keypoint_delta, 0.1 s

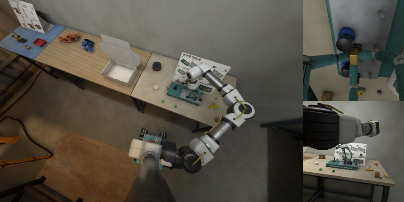R 374 878 384, 30 94 -19, 77 -11 63, 12, tips 0 -11 199, 12 7 199, -11 6 198. Base. Camera 955, -1 93 36, 100 1 0

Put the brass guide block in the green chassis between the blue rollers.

R500501500510499507492502492t501512496i487489494m509492496 B500500500
